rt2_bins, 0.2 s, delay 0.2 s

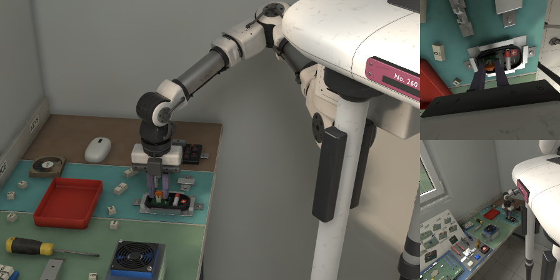R 582 221 38, -1 0 -100, -68 -73 0, 22. Base. Camera -424 853 901, 67 -53 -52, -61 -79 1

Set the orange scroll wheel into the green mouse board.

0 128 128 128 128 128 128 170 128 128 128
